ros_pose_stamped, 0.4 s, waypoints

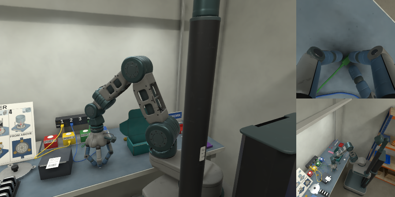R 438 282 19, -8 2 -100, 18 98 0, 25, tips 0 -22 158, 21 0 156, 0 22 158, -127 0 135. Base. Camera -309 400 543, 86 -44 -27, -45 -89 0
pose: {position: {x: 0.4380, y: 0.2822, z: 0.0193}, orientation: {x: -0.091, y: -0.995, z: -0.004, w: 0.041}}
gripper: {position: 0.0249}
thumb: {thumb_x: 0.0000, thumb_y: -0.0219, thumb_z: 0.1578}
index: {index_x: 0.0214, index_y: 0.0000, index_z: 0.1558}
middle: {middle_x: 0.0000, middle_y: 0.0220, middle_z: 0.1575}
ring: {ring_x: -0.1274, ring_y: 0.0000, ring_z: 0.1346}
base: {forward: 0.0000, left: 0.0000, turn_left: 0.000}

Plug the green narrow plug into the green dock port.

pose: {position: {x: 0.4371, y: 0.2817, z: 0.0165}, orientation: {x: -0.090, y: -0.995, z: -0.005, w: 0.039}}
gripper: {position: 0.0256}
thumb: {thumb_x: 0.0000, thumb_y: -0.0218, thumb_z: 0.1578}
index: {index_x: 0.0235, index_y: 0.0000, index_z: 0.1576}
middle: {middle_x: 0.0000, middle_y: 0.0205, middle_z: 0.1580}
ring: {ring_x: -0.1275, ring_y: 0.0000, ring_z: 0.1346}
